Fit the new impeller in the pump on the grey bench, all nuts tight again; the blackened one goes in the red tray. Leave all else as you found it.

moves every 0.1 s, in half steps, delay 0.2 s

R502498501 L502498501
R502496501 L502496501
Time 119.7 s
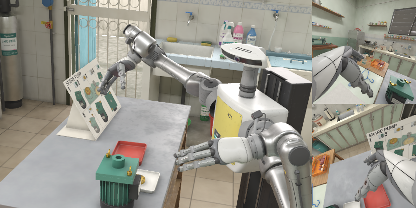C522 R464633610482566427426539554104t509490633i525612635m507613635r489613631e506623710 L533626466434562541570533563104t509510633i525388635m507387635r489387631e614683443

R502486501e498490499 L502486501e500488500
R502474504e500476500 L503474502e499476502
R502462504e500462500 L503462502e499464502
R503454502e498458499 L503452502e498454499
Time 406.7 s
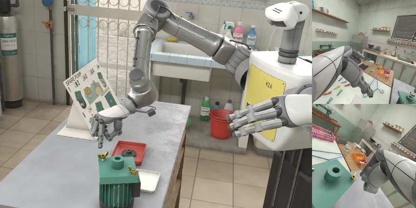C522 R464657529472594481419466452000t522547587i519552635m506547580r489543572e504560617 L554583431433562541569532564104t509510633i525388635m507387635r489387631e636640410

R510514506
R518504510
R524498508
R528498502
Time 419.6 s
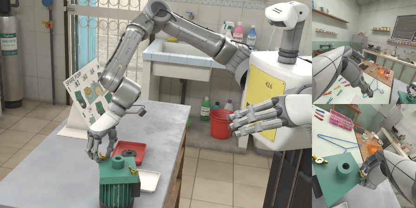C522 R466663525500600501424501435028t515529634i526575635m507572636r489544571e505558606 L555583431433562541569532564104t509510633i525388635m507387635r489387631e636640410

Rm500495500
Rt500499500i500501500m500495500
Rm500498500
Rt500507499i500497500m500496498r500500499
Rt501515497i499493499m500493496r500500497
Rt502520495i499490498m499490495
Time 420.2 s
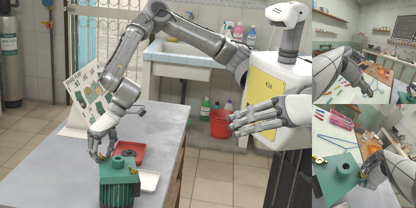C522 R466663525500600501424501435027t515528634i526576635m507565636r489544571e505558606 L555583431433562541569532564104t509510633i525388635m507387635r489387631e636640410

Rt501514495r500500497
Rt500513495r500500497
Rt501514496i499491498m500489496r500500497
Rt501514496r500500497
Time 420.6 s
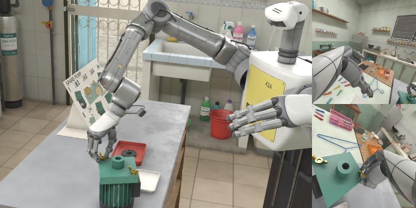C522 R466663525500600501424500435016t516537632i525573635m506564635r489544568e505558606 L555583431433562541569532564104t509510633i525388635m507387635r489387631e636640410

Rt501514496r500501497
Rt501514495m500489495r500501497
Rt501516495i500493498m500487494r500501497
Rt501515495
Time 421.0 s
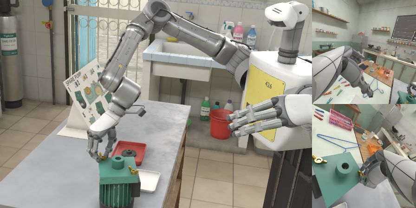C522 R466663525500600501424500435012t516537632i524566633m507564636r489544564e505557606 L555583431433562541569532564104t509510633i525388635m507387635r489387631e636640410

R502498502500500500500t501515495m499487494r500501498
Rt501515495
Rt501516495i500497500m499486494r499501499
Rt501516494i499496499m499492497
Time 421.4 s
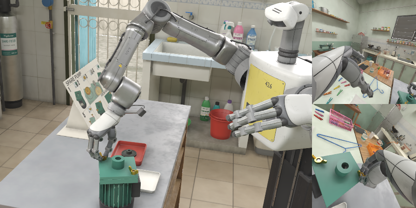C522 R466663525500600501424500435008t517538632i525564633m507559634r489546560e505557606 L555583431433562541569532564104t509510633i525388635m507387635r489387631e636640410

Rt501516494i499495498
R502500500t501517494i499494498m499492497
R504500500t501517495
R506500498500506500500t501517494
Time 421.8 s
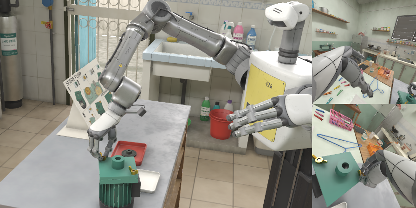C522 R466663525500600501424500435007t517539633i525564633m506558635r488546560e505557606 L555583431433562541569532564104t509510633i525388635m507387635r489387631e636640410

R506502498498538500500t501517494e500504478
R506502498498572500500t501516494
R504500498498590500500t501516494
R504500498500596500500t501516494
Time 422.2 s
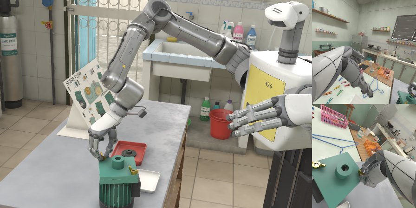C522 R466663525500600500410500457006t517539633i525565634m506559635r488546560e505557602 L555583432433562540569532564104t509510633i525388635m507387635r489387631e636640410

R504500498500598502500t501516494
R502500498502598502500t501516494
R500500498502598500500t501517494i499493498m500491496
R500502498500600500500t501517494e508542422
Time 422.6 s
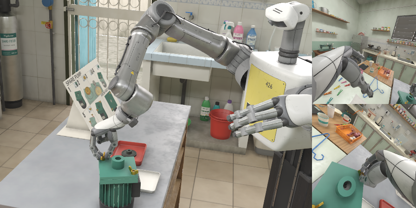C522 R467662525500600499403500525006t517539633i525564634m506559635r488546560e508558586 L555583431433562540569532564104t509510633i525388635m507387635r489387631e636640410

R500502500500600502500t501517494
R500502500502598500500t501517494
R500502500502598500500t501518494
R500502500500594500500t501518493
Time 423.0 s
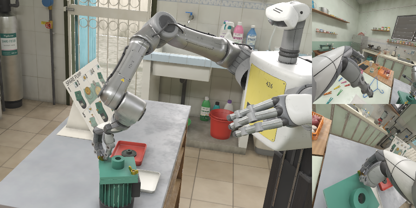C522 R467662525500600500444500583007t517539633i525564634m507559636r488546560e509568573 L555583431433562540569533564104t509510633i525388635m507387635r489387631e636639410

R500502502500562500500t501518494
R502504502500526500500t501517494i499496499m499486494
Rt500512496i500498500
Rt500511496i500498500m498484493
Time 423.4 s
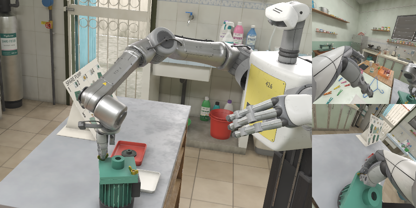C522 R467662525500600500485500599000t518545631i524560633m507563637r488546560e508577568 L555583431433562540569533564104t509510633i525388635m507387635r489387631e636639410

R502508502500502500500t500511495m498484492
R502508502500524500500t500511496
R502508502500548498500t500511496
R502508502500540498500t501513495i500498499m498483492
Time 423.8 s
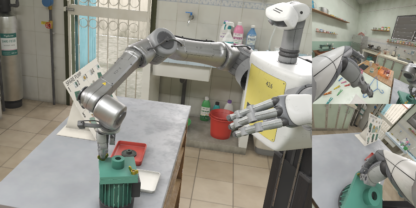C522 R467662525499600500492500600001t518544631i524559633m507563637r488546560e508578567 L555583432433562541569533564104t509510633i525388635m507387635r489387631e636640410

Rt501513495
Rt501513495
R504508502500502500500t501513495m500482492
Rt501513495
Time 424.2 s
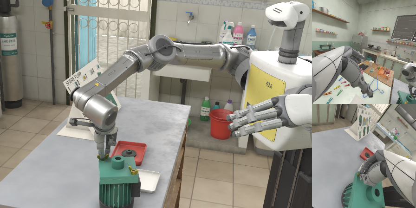C522 R466662525500600500509500600000t518544632i525559633m506563638r488546560e508582566 L555583431433562541569533564104t509510633i525388635m507387635r489387631e636640410

Rt501513495
Rt500510496i500499500m498486494
R502504502500498500500t500504499m499495498
R502502502500496500500t500499500i500501500m499500500
R504500502m500501500
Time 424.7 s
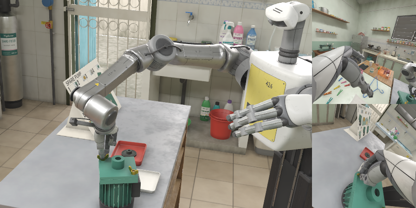C522 R467662525499600500509500600000t518544632i525559633m507563638r488546560e508582566 L555583431433562541569532564104t509510633i525388635m507387635r489387631e636640410

R504496502i500501500
R502484502t500498500i500501500m500500499
R502470504500498500500t499496500i500503500m500502499
R502468506498478502500t499492501i500508501m500506498r500499503
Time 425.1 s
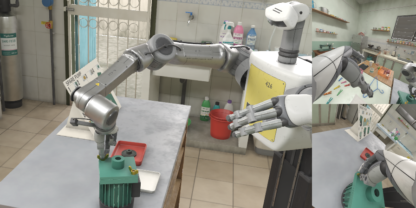C522 R467661525500600500508500600003t518544631i525560633m508565639r488546560e508581566 L555583431433562541569532564104t509510633i525388635m507387635r489387631e636639410

R504476508496454506500t498488502i501513502m499511497r501498506
R504484510496440510500t498490502i501511502m499508498r501497507
R502488510498434510500t499493501m500503499r500499506e508438526
R502490508498434510500t499496501m500499500r500500505
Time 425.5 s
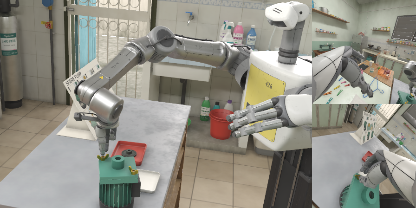C522 R467656525497600498485502599023t516533633i525571634m507574635r489544565e509570572 L555583431433562541569532564104t509510633i525388635m507387635r489387631e636639410

R502490506498434512500i500499500r500500503
R502492508500434514500r500500502
R504492508500436514500
R504492508502436514500
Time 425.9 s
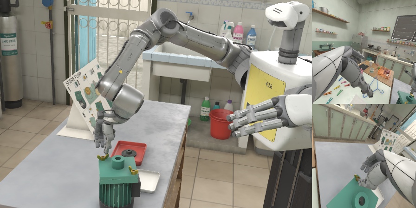C522 R466655526491599494445500584030t515528634i526574635m507574635r489544570e510560577 L555583431433562541569532564104t509510633i525388635m507387635r489387631e636639410

R502492510504436514500i500500501
R502494510504436516500e510466530
R502494510504436516500e510470530
R502494508506436518500e506474530
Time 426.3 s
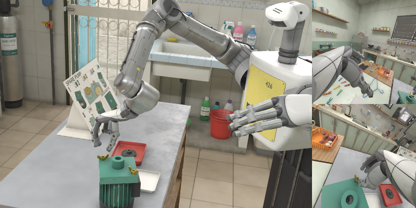C522 R466653527484598490411490544030t515528634i526573636m507574635r489544571e512549586 L555583431433562541569532564104t509510633i525388635m507387635r489387631e636640410

R502492510506436518500e502482534
R502494510506436518500e500486538
R500494512508438518500
R500492512510438520500e488506560
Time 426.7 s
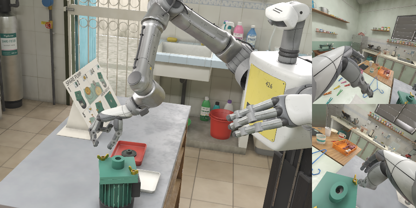C522 R466652528478596485403477497030t515528634i526573636m507574635r489544571e513544594 L555583431433562541569532564104t509510633i525388635m507387635r489387631e636640410

R500492512510440520500e476526586
R500496510506462514500e478528568
R498498506500486506500
R500498502498498502500
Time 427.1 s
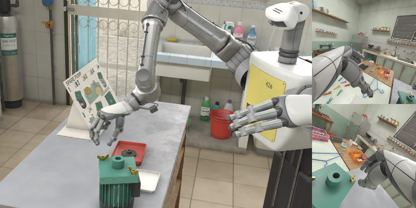C522 R466651529473595482415468458030t515528634i526573636m507574635r489544571e511545605 L555583431433562541569532564104t509510633i525388635m507387635r489387631e636640410

hold
hold
R500498504
hold
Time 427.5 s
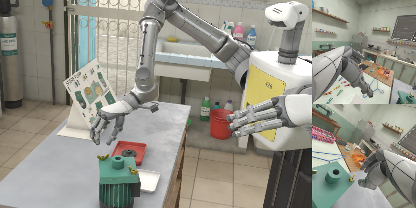C522 R466651530472594480419466452030t515528634i526573636m507574635r489544571e510547609 L555583431433562541569532564104t509510633i525388635m507387635r489387631e636640410

R500498504
R498498504
hold
hold
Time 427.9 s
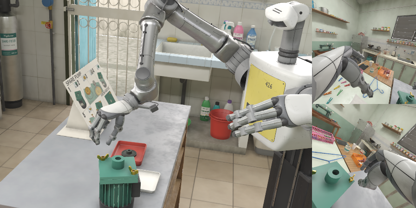C522 R466651530472594480419466452030t515528634i526573636m507574635r489544571e510547609 L555583431433562540569533564104t509510633i525388635m507387635r489387631e636640410

hold
Rt500502500i500504500
Rt502514500i502523500m500512503r500499505
Rt508542492i503554491m500539504r499506533
Rt512563476i502563478m499570490r495548557
